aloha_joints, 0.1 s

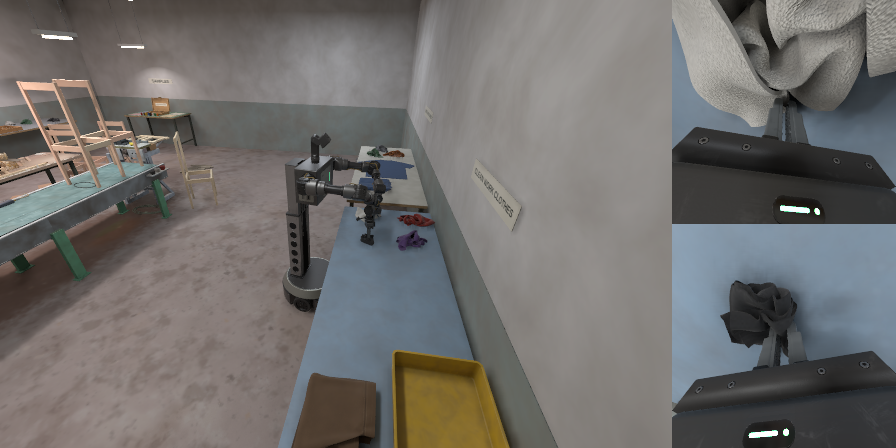R joints 91 -2 -123 87 -69 -2 -24, 512 -87 26, 9 -20 -97, -38 90 -22, 11. L joints 85 26 -113 95 -65 4 89, 478 192 15, -15 -6 -99, 93 34 -17, 6. Torso joints 751. Base. Camera 811 -1887 1180, -26 82 -50, 95 31 2
[1.490, 0.446, -1.971, 1.651, -1.140, 0.061, 1.547, 0.06, 1.596, -0.031, -2.151, 1.512, -1.196, -0.038, -0.423, 0.10, 0.751, 0.000, 0.000, 0.000]

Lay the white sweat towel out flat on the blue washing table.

[1.487, 0.442, -1.973, 1.647, -1.141, 0.063, 1.548, 0.01, 1.593, -0.029, -2.155, 1.502, -1.193, -0.029, -0.436, 0.05, 0.751, 0.000, 0.000, 0.000]
